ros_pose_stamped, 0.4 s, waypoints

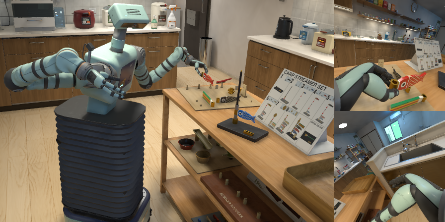R 296 -477 343, 72 56 -39, 53 -82 -21, 81, tips 13 -10 103, 18 89 104, 3 90 105. L 439 427 149, 41 -69 -60, -86 -51 0, 14, tips 13 -25 105, 20 -52 105, 5 -51 105. Base. Camera 748 -1523 732, -24 89 -39, 96 27 3
right_pose: {position: {x: 0.2960, y: -0.4775, z: 0.3429}, orientation: {x: -0.816, y: -0.179, z: -0.496, w: 0.237}}
right_gripper: {position: 0.0806}
right_thumb: {thumb_x: 0.0126, thumb_y: -0.0103, thumb_z: 0.1033}
right_index: {index_x: 0.0178, index_y: 0.0890, index_z: 0.1043}
right_middle: {middle_x: 0.0034, middle_y: 0.0896, middle_z: 0.1053}
left_pose: {position: {x: 0.4386, y: 0.4275, z: 0.1489}, orientation: {x: 0.777, y: -0.441, z: 0.391, w: 0.222}}
left_gripper: {position: 0.0136}
left_thumb: {thumb_x: 0.0131, thumb_y: -0.0252, thumb_z: 0.1046}
left_index: {index_x: 0.0196, index_y: -0.0519, index_z: 0.1054}
left_middle: {middle_x: 0.0052, middle_y: -0.0510, middle_z: 0.1054}
base: {forward: 0.0000, left: 0.0000, turn_left: 0.000}

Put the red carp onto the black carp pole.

right_pose: {position: {x: 0.2959, y: -0.4775, z: 0.3428}, orientation: {x: -0.816, y: -0.179, z: -0.496, w: 0.238}}
left_pose: {position: {x: 0.5095, y: 0.3698, z: 0.1876}, orientation: {x: 0.785, y: -0.400, z: 0.421, w: 0.216}}
left_gripper: {position: 0.0000}
left_thumb: {thumb_x: 0.0132, thumb_y: -0.0433, thumb_z: 0.0986}
left_index: {index_x: 0.0182, index_y: -0.0428, index_z: 0.1023}
left_middle: {middle_x: 0.0047, middle_y: -0.0415, middle_z: 0.1016}
base: {forward: 0.0001, left: -0.0001, turn_left: 0.000}
